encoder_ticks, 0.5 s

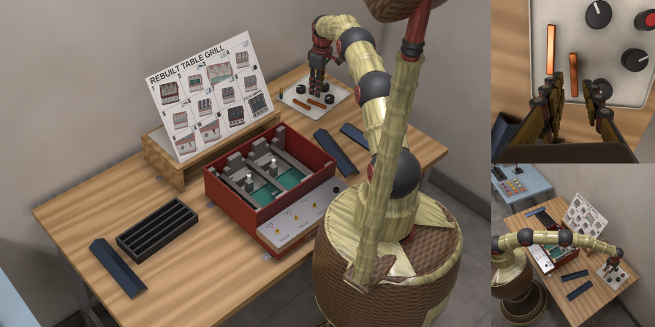R joints 41 66 15 39 0 60 -49, 645 -541 84, 0 0 -100, 12 -99 0, 26. Torso joints 293. Base. Camera -389 1013 1503, 48 -53 -70, -74 -67 0
2520,2794,2214,2492,2049,2735,1495,26,293,0,0,2048

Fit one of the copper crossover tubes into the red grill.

2522,2838,2211,2469,2049,2719,1487,26,293,0,0,2048
